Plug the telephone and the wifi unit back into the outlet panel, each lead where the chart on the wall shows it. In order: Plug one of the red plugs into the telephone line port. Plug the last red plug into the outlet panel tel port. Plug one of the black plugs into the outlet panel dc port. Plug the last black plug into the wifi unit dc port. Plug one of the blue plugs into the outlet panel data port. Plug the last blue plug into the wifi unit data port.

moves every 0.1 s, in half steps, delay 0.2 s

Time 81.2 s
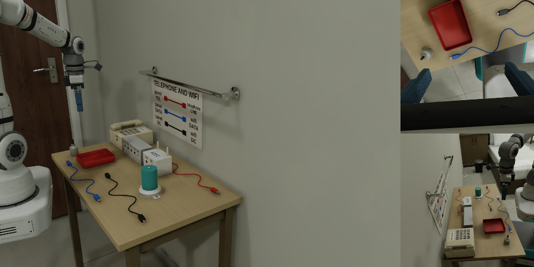C519 R382584566500600500537500407110e352493483

hold
B496500500
B485500500
B473500500
B467500500
B470500500
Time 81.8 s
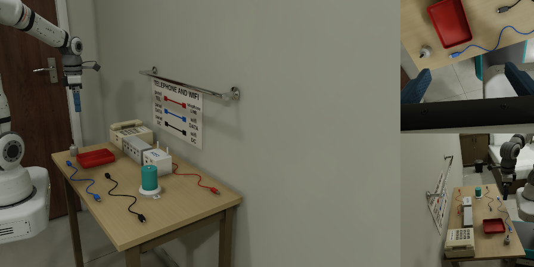C519 R377584564500600500537500407110e347493481

B481500500
hold
hold
hold
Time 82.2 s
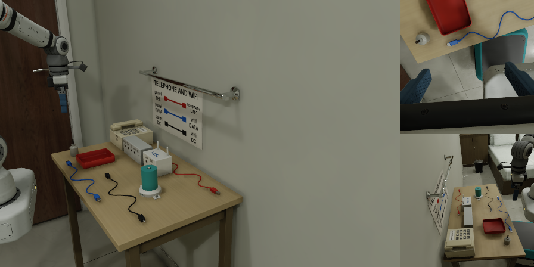C519 R369584561500600500537500407110e340493478

hold
hold
R504502499500500500460
R526508491500502500460
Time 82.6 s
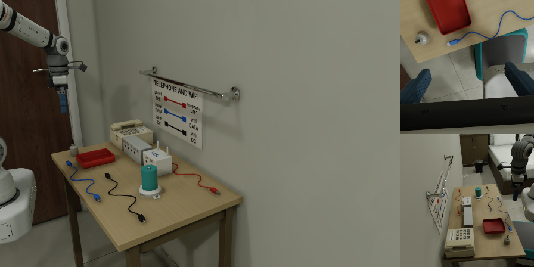C519 R369584561500600500537500407110e339493478

R553516483500506500460
R586526473500512500460
R607534466500520500460
R618538464500524500460
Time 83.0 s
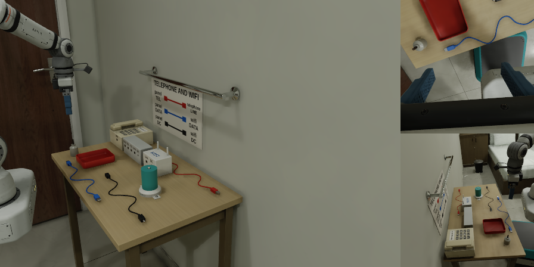C519 R379587558500600500533500406090e341493480

R621538462498528499460
R621536462499530497460
R623536461499532497465
R623538461501534498500
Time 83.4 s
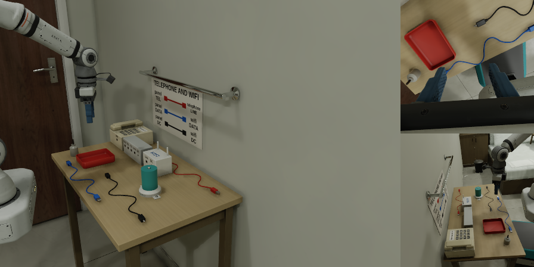C519 R403594551499600500515500401054e349494487

R623538463500536500500
R623538463499538497500
R623538463499538497500
R623538463499538497500
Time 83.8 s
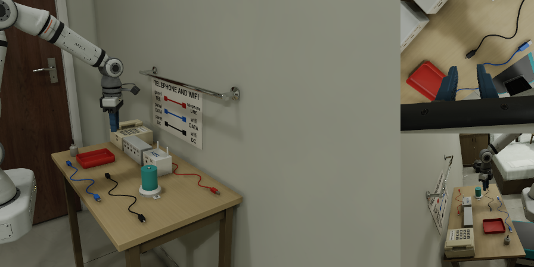C519 R427602543499600500491500400028e363497494

R623538463501538498500
R625538464499538497500
R623536463499538497500
R625536464498538499500
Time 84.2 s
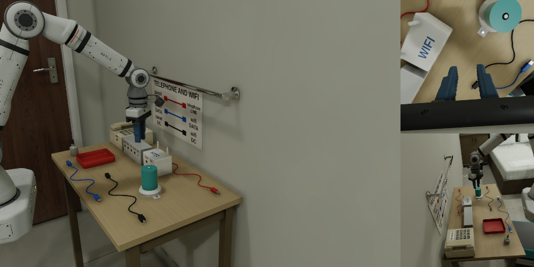C519 R452610536499600500466500406028e380505497

R621536462501536498500
R613536466507532492500
R604532470511528485500
R597528472514526481500
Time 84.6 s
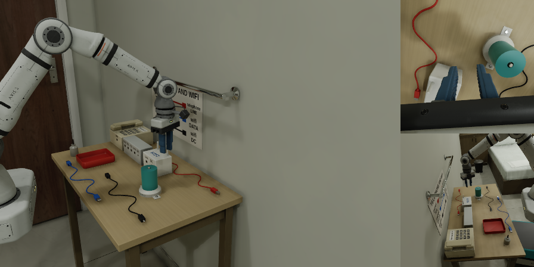C519 R476617529501600501444501417028e397515498

R597528472517526480500
R599528472517524480500
R599528472516522482500
R598532474516520484500
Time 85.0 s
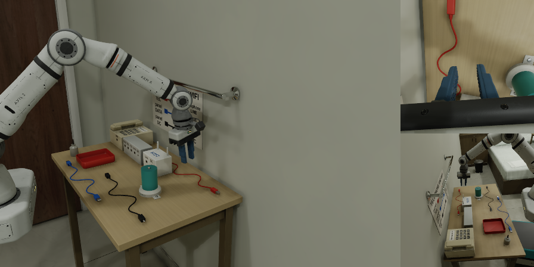C519 R495623523514598511431517429028e407522494

R594534473514518488500
R578538478509512492500
R557538484503506499500
R530526493
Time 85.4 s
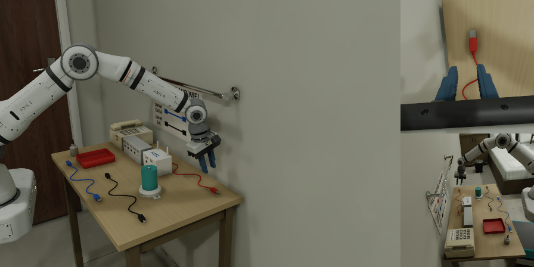C519 R513630517523596517425528440028e417533491

hold
hold
hold
hold
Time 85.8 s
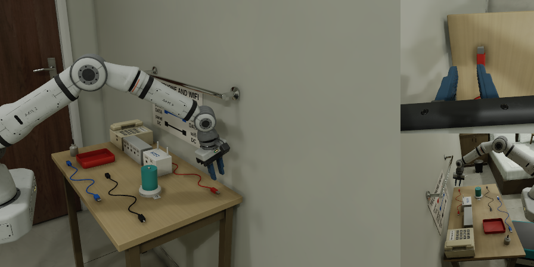C519 R517633516522596517425528441028e420537491

R492520498496502505500
R487542496490502512500
R486558498486502519500
R492554498485502522500
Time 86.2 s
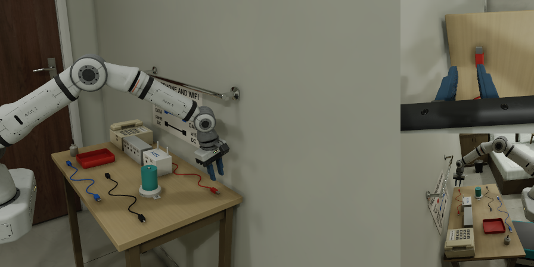C519 R516637516519597514423524440028e422540491

R496552499483502526500
R499548497482500524500
R500536500486500517500
R498520499
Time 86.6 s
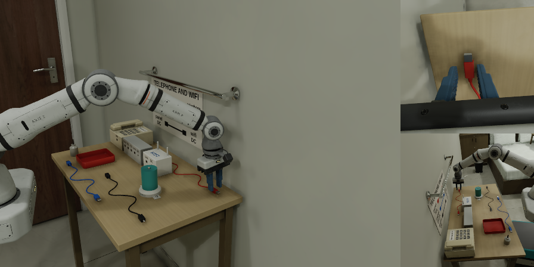C519 R515648516503600502420504440028e428553495

R500514500
hold
hold
R498508499500500500473
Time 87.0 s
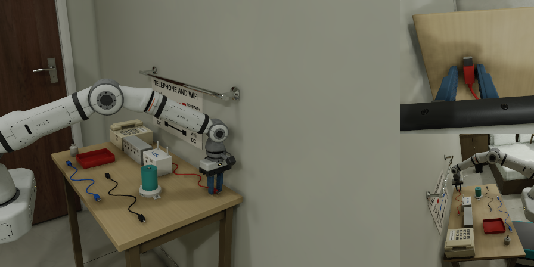C519 R514649516500600500420500440028e430557496

R498504499
hold
hold
hold
hold
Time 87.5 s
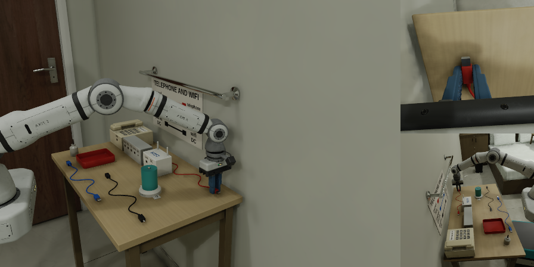C519 R514649516500600500420500440015e429556496

hold
R501482503507490492500
R503458503512480481500
R500426500517470472500
R493410496515466471500
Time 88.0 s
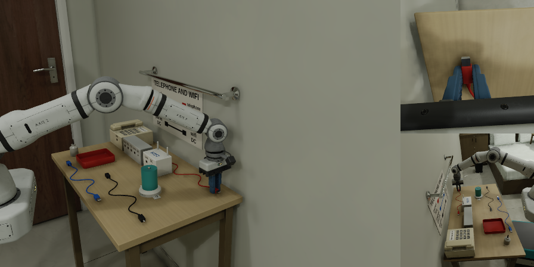C519 R515646516506600504425507435014e427551495

R485406487510462476500
R477406480502460482500
R469412473494460494500
R463414470486460504500
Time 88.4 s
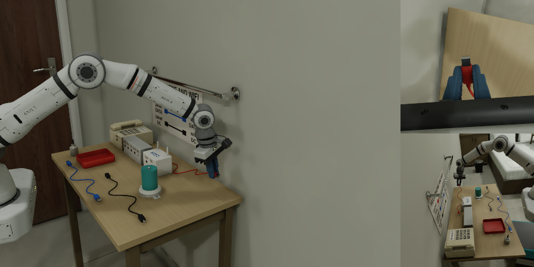C519 R512628514520597515446524419014e417532490

R461418469481460515500
R460418473479460521500
R457418482478460523500
R455418490481458521500
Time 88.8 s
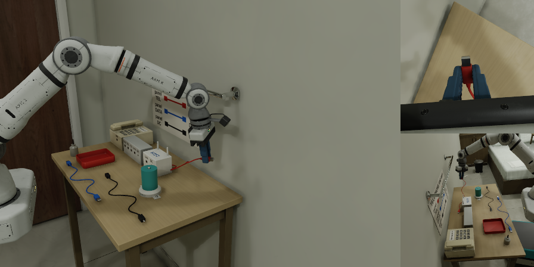C519 R505611508511599508470511405014e411525488

R449408501487452515500
R442398511494444506500
R435388526497438501500
R430388537499434502500
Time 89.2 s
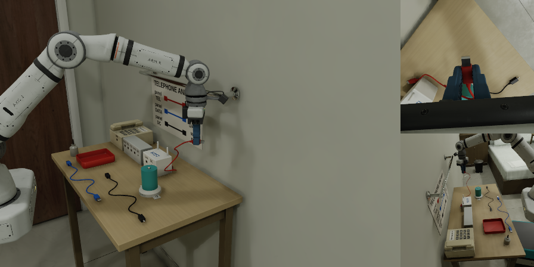C519 R495593508500600500502500400014e404519489

R425398546499434502500
R417408551499434502500
R402428557499436502500
R393450561499438502500
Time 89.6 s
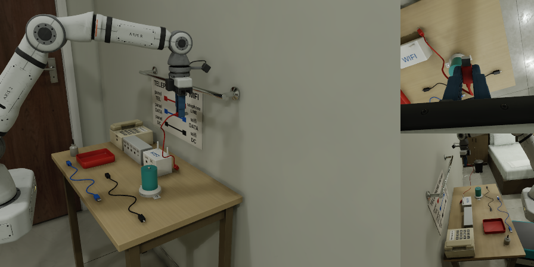C519 R480572516501600500546500411014e390508490

R385478560500440500500
R381500559502440501500
R379518558501442503500
R381526559499442502500
